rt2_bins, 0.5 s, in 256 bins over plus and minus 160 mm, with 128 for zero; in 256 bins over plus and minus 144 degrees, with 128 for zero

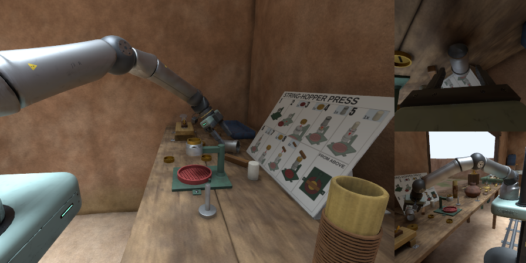R 574 525 827, 59 -18 -78, 58 78 26, 74. Base. Camera 382 -229 1052, 9 96 -25, 100 -9 -1

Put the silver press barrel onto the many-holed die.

0 132 133 102 128 128 128 96 128 128 128
